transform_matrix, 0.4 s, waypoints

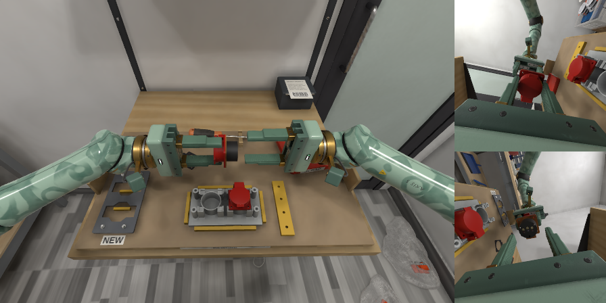R 425 -50 184, -1 100 0, -1 0 100, 60. L 419 22 180, 2 -100 -1, 0 1 -100, 44. Base. Head 0 50. Camera 151 0 500, 64 0 -77, 0 -100 0
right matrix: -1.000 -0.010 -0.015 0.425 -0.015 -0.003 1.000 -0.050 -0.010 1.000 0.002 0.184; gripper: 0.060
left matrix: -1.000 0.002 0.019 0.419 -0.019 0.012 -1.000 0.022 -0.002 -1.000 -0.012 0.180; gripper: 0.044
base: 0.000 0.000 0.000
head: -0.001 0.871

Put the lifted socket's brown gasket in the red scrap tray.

right matrix: -1.000 -0.010 -0.015 0.420 -0.015 -0.002 1.000 -0.008 -0.010 1.000 0.002 0.179
left gripper: 0.034
